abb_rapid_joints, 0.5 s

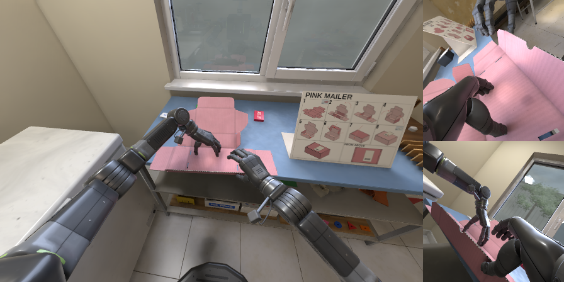R joints 17 32 -35 125 13 -30 21, 468 -39 88, 57 44 -69, 55 42 72, 64, tips 15 6 124, 21 85 125, 4 85 125, -12 86 122, -27 87 109. L joints 65 19 -48 59 81 -79 -62, 586 87 16, 2 0 -100, -5 100 0, 83, tips 14 0 125, 21 -100 126, 2 -96 124, -13 -99 122, -28 -99 105. Torso joints 231. Base. Head 6 38. Camera 124 7 543, 72 8 -69, 11 -99 -1
T_ROB_R: MoveAbsJ [17.3,32.2,-34.8,124.7,13.4,-30.2,20.9], vmax, fine, tool0;
T_ROB_R: g_MoveTo 64.1;
T_ROB_R: Set_thumb [14.8,6.1,124.1];
T_ROB_R: Set_index [20.9,85.4,125.4];
T_ROB_R: Set_middle [4.0,85.0,125.0];
T_ROB_R: Set_ring [-12.5,85.6,122.0];
T_ROB_R: Set_little [-27.2,87.3,109.3];
T_ROB_L: MoveAbsJ [65.2,18.8,-47.9,59.3,81.1,-79.2,-61.8], vmax, fine, tool0;
T_ROB_L: g_MoveTo 83.5;
T_ROB_L: Set_thumb [13.7,0.3,124.8];
T_ROB_L: Set_index [21.0,-100.0,125.5];
T_ROB_L: Set_middle [2.1,-96.3,124.3];
T_ROB_L: Set_ring [-12.7,-99.4,121.8];
T_ROB_L: Set_little [-28.0,-99.2,105.1];
Set_torso [231.0];
Set_base [0.0,0.0,0.0];
Set_head [6.1,38.1];

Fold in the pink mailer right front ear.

T_ROB_R: MoveAbsJ [19.2,38.6,-36.9,123.2,19.5,-23.9,20.4], vmax, fine, tool0;
T_ROB_R: g_MoveTo 62.3;
T_ROB_R: Set_thumb [15.0,8.4,124.1];
T_ROB_R: Set_index [20.8,85.0,124.9];
T_ROB_R: Set_middle [4.0,85.1,124.9];
T_ROB_R: Set_ring [-12.4,86.1,122.0];
T_ROB_R: Set_little [-27.3,88.2,109.1];
T_ROB_L: MoveAbsJ [64.4,18.6,-48.2,58.2,81.1,-79.2,-62.8], vmax, fine, tool0;
T_ROB_L: g_MoveTo 87.6;
T_ROB_L: Set_thumb [14.6,2.6,125.2];
T_ROB_L: Set_index [21.1,-100.0,125.5];
T_ROB_L: Set_middle [4.4,-98.0,125.2];
T_ROB_L: Set_ring [-12.7,-99.6,121.8];
T_ROB_L: Set_little [-27.8,-99.9,104.6];
Set_base [0.1,0.2,0.0];
